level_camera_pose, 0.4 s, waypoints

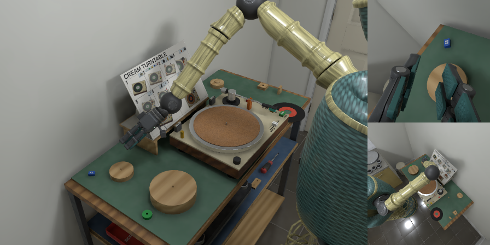R -233 882 1044, -75 55 -37, 10 64 76, 34. Base. Camera 1042, -1 60 80, 100 1 0
R442720511425555463510564576034 B500500500

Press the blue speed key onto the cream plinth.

R425728508461591488494510599034 B501500500
